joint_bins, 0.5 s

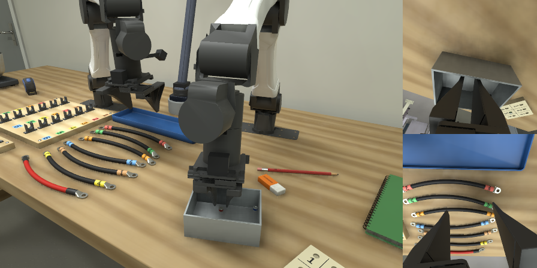R joints 52 33 65 82 88 48, 266 24 106, -4 0 -100, -6 100 1, 75. L joints -1 30 87 53 92 12, 456 304 30, 17 4 -98, -23 97 0, 18. Camera 839 429 344, -83 -36 -42, -39 92 0

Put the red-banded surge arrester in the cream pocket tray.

128 128 128 128 128 128 255 128 132 130 123 128 127 62
